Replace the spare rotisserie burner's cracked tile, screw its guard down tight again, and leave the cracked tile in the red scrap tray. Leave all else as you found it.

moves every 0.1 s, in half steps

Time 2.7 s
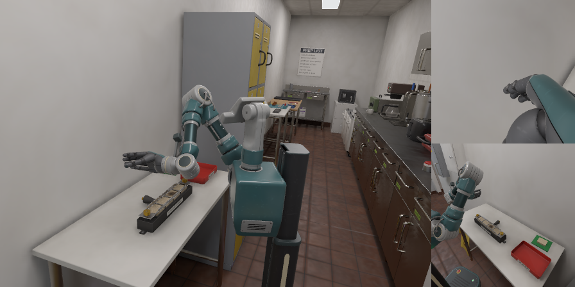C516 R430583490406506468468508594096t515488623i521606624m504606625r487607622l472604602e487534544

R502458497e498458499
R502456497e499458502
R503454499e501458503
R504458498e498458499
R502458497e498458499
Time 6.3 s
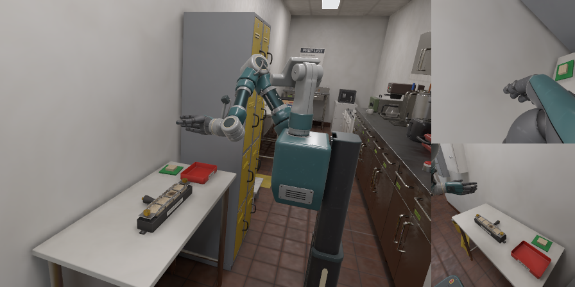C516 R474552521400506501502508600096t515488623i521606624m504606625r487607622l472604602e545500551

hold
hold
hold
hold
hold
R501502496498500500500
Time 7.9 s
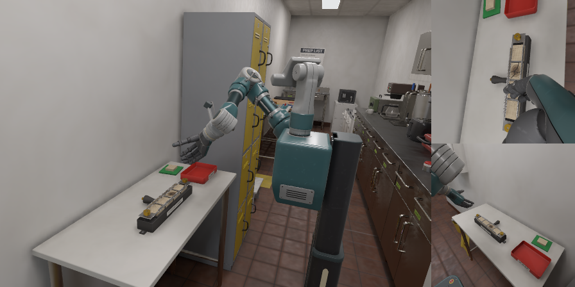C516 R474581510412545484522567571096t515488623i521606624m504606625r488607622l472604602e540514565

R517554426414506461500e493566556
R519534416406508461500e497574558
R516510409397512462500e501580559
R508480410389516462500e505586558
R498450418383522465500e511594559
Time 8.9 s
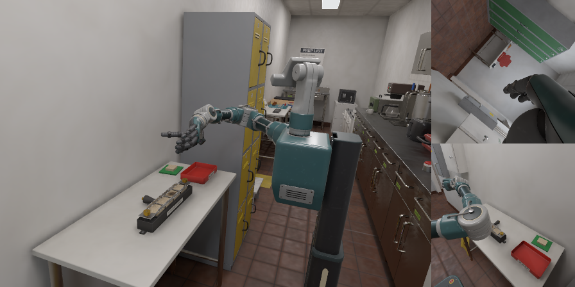C516 R469559484414512450551508415096t515488623i521606624m504606625r488607622l472604602e545557591

R453444572399546466500e543602529
R453466593405550465500
R455490614410552462500
R461516627416554461500
R467540636422556460500e557582509
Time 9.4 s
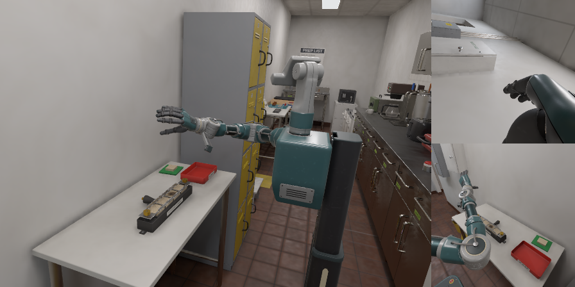C516 R456555515403517484499428430096t515488623i521606624m504606625r488607622l472604602e557579597

R479562639428556459500e558574505
R491584637435556459500e560562504
R507594632443554458500e564546504
R521604620449554459500e561538502
R536608609455552459500e557530501
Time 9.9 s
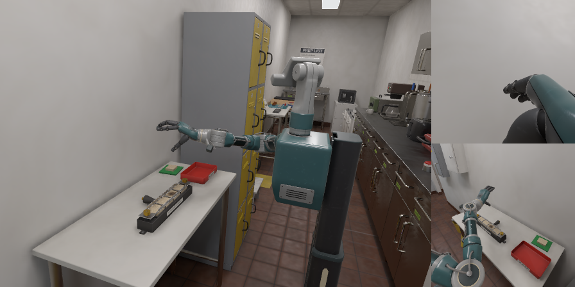C516 R456581551415552511447416489096t515488623i521606624m504606625r488607622l472604602e573593598

R547606595461548460500e555522501
R554602580467544463500e551516500
R558594568472542466500e545514499
R560584557478538467500e539508499
R561572544481532470500e535504501
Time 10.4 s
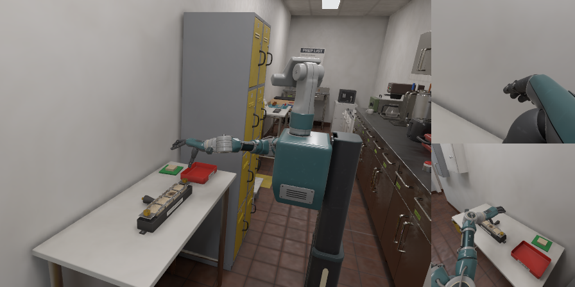C516 R471607571443580519427440534096t515488623i521606624m504606625r488607622l472604602e585597598

R555560533485526475500e531502500
R548548526488522479500e525502499
R539534518493518482500e518500500
R528524512494512487500
R517514505498508491500
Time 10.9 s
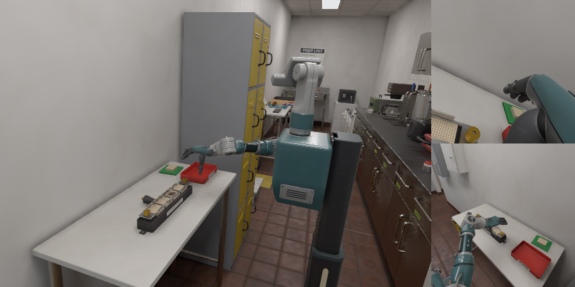C516 R482618577460590519426456550096t515488623i521606624m504606625r488607622l472604602e591598598

hold
R503500496
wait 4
R501498496
R501496494
hold
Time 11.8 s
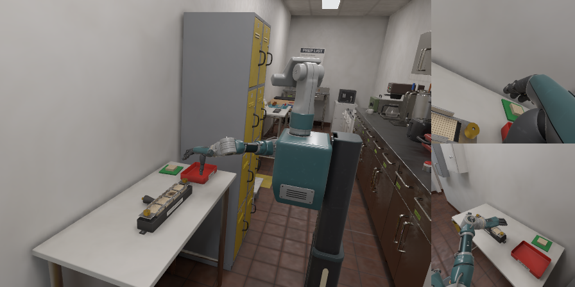C516 R483618577461590519426457551096t515488623i521606624m504606625r488607622l472604602e591598598

R501498496
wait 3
Ri501500500r500484501l500495502
Ri502500500m501500500r500456492l502471507
Ri502500500m502500500r502438465l506442491
Rr503452448l507442463
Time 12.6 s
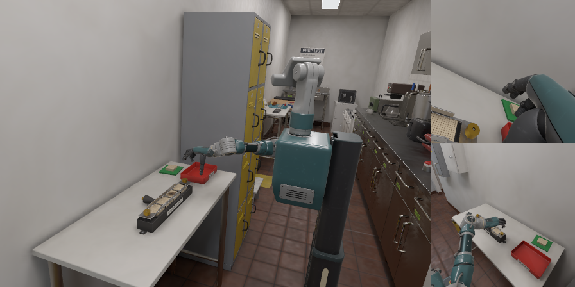C516 R483618577461590519426457551096t515488623i523605624m505606625r488561612l474572608e591598598

Rr502478458l505467455
Rl501493467
Rr500500495l500500489
Rt500501500i501495501m500498500r500501495l500500495
R496504499497502495500t500507501i501490501m500493500r500501496
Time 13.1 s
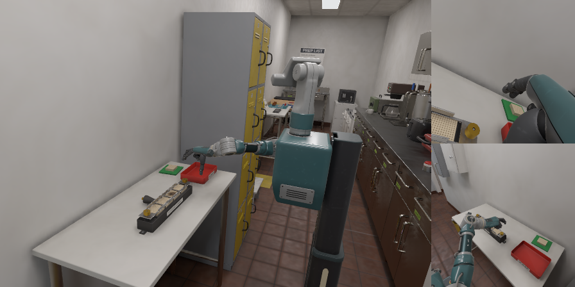C516 R483618577461590519426457551096t515488623i523604625m506606625r490540569l479538562e591598598

R490512500492506488500t500511501i500486501m500488500
R485518503491508484500t500514501i500488500m500488500
R483520503489508484500t500512500i500489500m500488500
R483522503489508482500t500512500i500489500m500488500
R484520501489510482500t500513500i500488500m500488500
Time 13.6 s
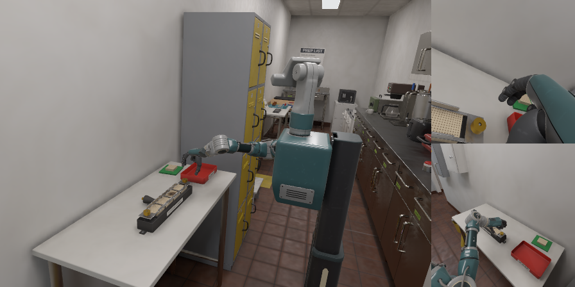C516 R479623578474596513424471559065t515506624i524584626m506588625r490540566l478539560e582602596

R484520501489510482500t500513500i500490500m500488500
R483520503489510482500i500495500m500495500
R485522503489508482500t500503500i500497500m500495500
R485522503489508484500t500498500i500499500m500499500
R487520504491508486500t500504499i500496499m500496499r500500499l501500499
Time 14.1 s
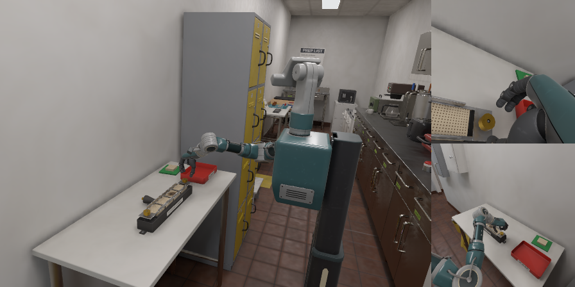C516 R475629579491600504426491567043t515517624i524575626m506577625r490540566l478539560e572605593

R489522502492506486500t499500500i500498500m501499500r501500500l501500500
R492524500494504489500t500504500i500495500m501495500r500501500
R496526501497504493500t500503500r500500501
R498526498t500504500i500495500m500495500
R501524496t500504500i500495500m500495500
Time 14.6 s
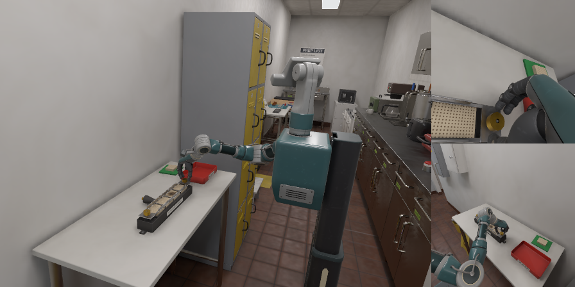C516 R473636580500600500429500570033t515522624i524569625m507571625r490540566l479539560e568607591

R502514498t500504500i500495500m500495500
R502506498t500504500i500500499m500495500
Rt500504500i500501500m499500500
Rt500504500m500501500
Rt500504500
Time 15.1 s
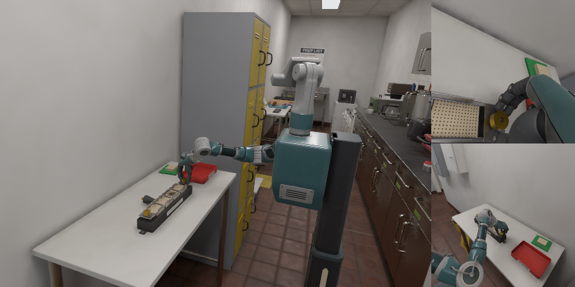C516 R473638580500600500429500570026t515528624i524568626m506569626r490540567l479539560e568608591

Rt500504500
Rt500504500
Rt500501499i499498499m500498499
R500498498500498500500t501512496i499492498m499492497r500500498l500501498
R500498498500484500500t502522492i498487496m499488495r500500497l500500497
R500498498500464500500t502523492i498487497m499488496r500500497
R500498498500446500500t502521493i499489497m500490497r500500497l501500497
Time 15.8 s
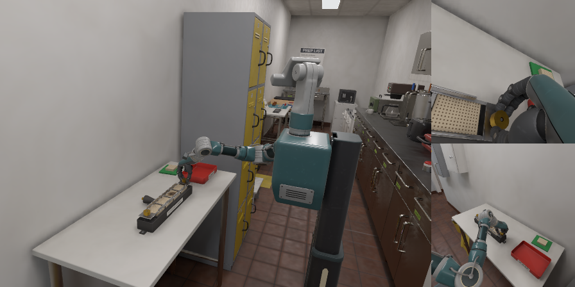C516 R473638580500600500421500561020t516531624i523566625m506566624r490540564l479539557e571606592

R500498498498436500500t501520493i499490497m500492497r500500497
R500500498498438500500t501519493r500500497l501501498
R501500496500446500500t501517495i499492498m500493498l500500498
R500500498500464500500t500507498i499497499m500497499r500501500l500500499e512480511
Rt500499500i500501500m500501500r500500502l500500501
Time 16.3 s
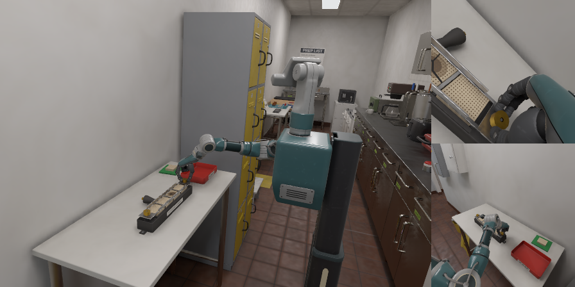C516 R473638580500600500401500517020t516531624i524565625m506566625r490540561l479539554e577601596

R511500496i500501500r500500502
R526502493500500498500t500499500i500502500m500502500
R531502476t500498500i500502500m500502500
R527502454t500495500i500501499m500501499
R532504453t500491500i499502499m501499498r500500502l500500502
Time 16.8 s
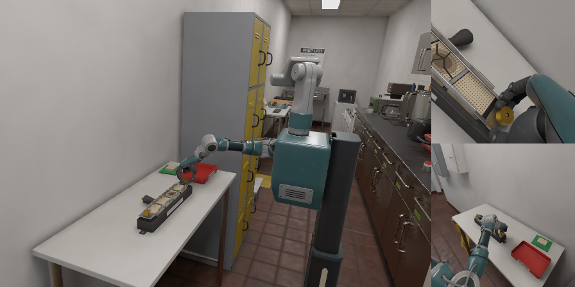C516 R477638576500600500401500515034t516528624i524571625m505582627r491540562l479540555e580600597

R540504471t499492500
R541502510m501491498
R529500540m500492499r500500502l500500502
R515500560m498493499
R501504567i500500501
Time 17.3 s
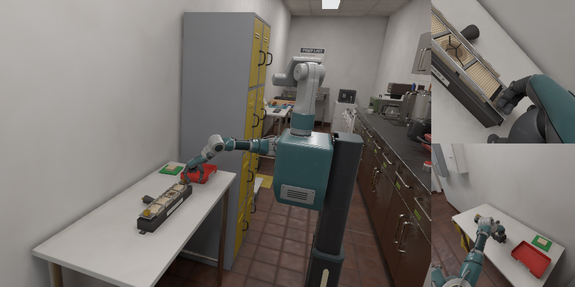C516 R485637579500600500401500514037t515520624i524574625m507570623r491540565l479540559e588596598

R483508548m499504502
R465504524l500499501
R460502486i500507501m500502501
R468500455i501508501
R488500435i502508500
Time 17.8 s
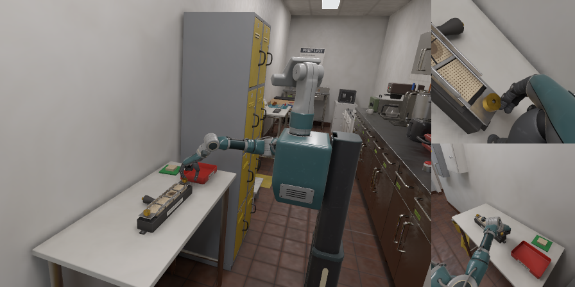C516 R478638584500600500401500516040t515520624i521576626m506574625r491540566l478539560e582598597

R505500423i502503500
R525498444i502496500
R540500471i501496500m501490499
R538500512i500496500m500490499
R527500540m499493499
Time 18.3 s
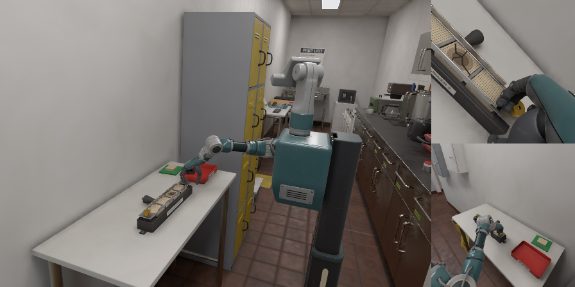C516 R482638573500600500401500514040t515519624i524576626m507574625r491540566l478539560e585599597

R513502558m499497499
R501504565i500499500
R483504548m499504501
R464504526i500507501m500504501
R462502488i500509501
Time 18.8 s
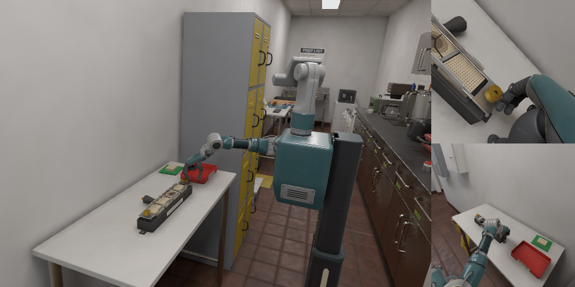C516 R482638586500600500401500515035t515520624i523568625m506572625r491540566l478539560e586597598

R468500455i501510501
R486500434i502509500m500501500
R505498423i503503500
R525498444i502497500e511494504
R538500471i500496500m501490498e531486510
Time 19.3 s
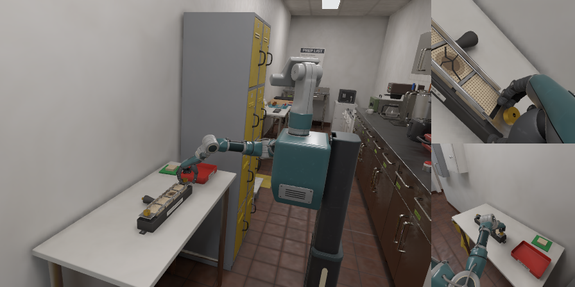C516 R478638573500600500401500515046t515520624i524579625m506582626r491540566l478539560e581600597

R538500512i500495500m500489498
R529500540i499496500m500492499
R515502560500502500500
R502504572m497499500
R482506549m499505502
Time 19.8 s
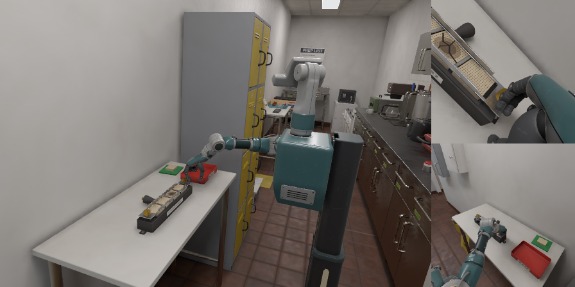C516 R485637582499600500401499514035t515519624i524569625m507569624r491540566l478539560e589595599

R465504524i500506501m499504501
R460500484i500506501m500504501
R470500453
R488496435i502506500
R506498426i502500500
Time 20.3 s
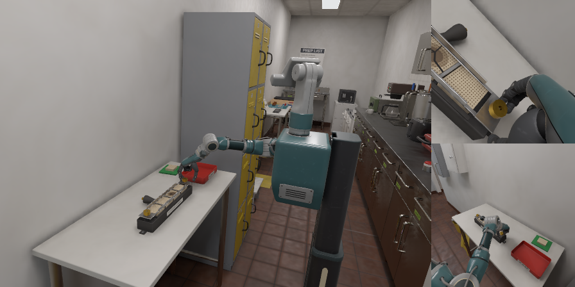C516 R477638580500600500401500516045t515520624i523581626m506577626r491540566l478539560e581599597

R525498446i502495499
R538500471i501496500m501489498
R538500512i500497500m500489498
R527500540m499492498
R515500560m498494498
